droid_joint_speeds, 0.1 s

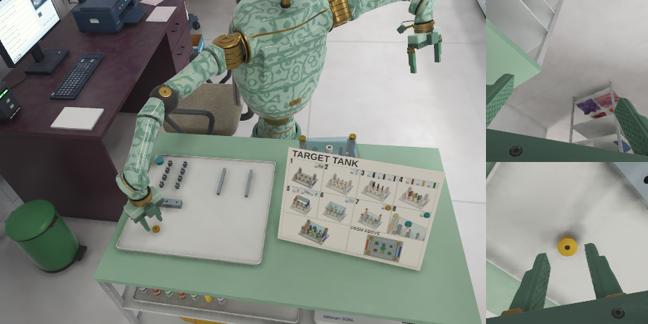R joints 100 73 -117 39 138 -88 -28, 399 -723 51, 2 1 -100, -28 96 0, 39. L joints 135 85 -110 127 119 -102 74, 428 378 231, 38 0 -92, 0 100 0, 110. Torso joints 307. Base. Camera 1189 -738 1056, -62 28 -73, 49 87 -8

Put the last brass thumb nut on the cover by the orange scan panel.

[-0.01, -0.01, 0.00, -0.02, 0.01, 0.00, -0.01, 0.65, 0.00, 0.00, 0.00, 0.00, 0.00, 0.00, 0.01, 0.00, 0.000, 0.000, 0.000, 0.00]
